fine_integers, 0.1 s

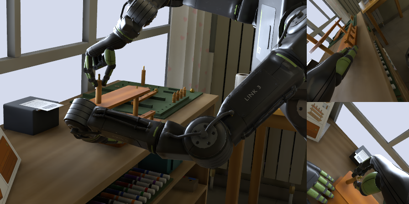R 518 -61 168, 0 0 -100, 99 -14 0, 4, tips 10 37 123, 24 55 126, 6 58 126, -10 43 56, -22 42 51. L 486 49 -22, -3 -22 -98, 19 96 -22, 30, tips 56 -104 74, 27 -143 98, 5 -154 101, -18 -144 99, -40 -123 85. Base. Camera 371 1247 469, 0 -97 -26, -100 -1 6
51756,-6125,16833,23676,20607,-43,436,1034,3682,12318,2448,5485,12567,614,5752,12635,-989,4301,5589,-2175,4162,5110,48561,4902,-2237,-3085,-31029,3437,2959,5554,-10392,7441,2697,-14278,9754,463,-15423,10100,-1750,-14395,9873,-3996,-12319,8479,0,0,0

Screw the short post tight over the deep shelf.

51697,-6156,16727,23636,20628,-15,0,2005,6341,11198,2056,4017,11859,468,3932,11652,-1009,4258,5590,-2123,4123,5137,48466,5322,-3321,-3017,-31044,2463,1472,5566,-10376,7502,2675,-13807,10242,400,-13981,11476,-1851,-14102,10069,-4005,-12359,8397,-1,10,4
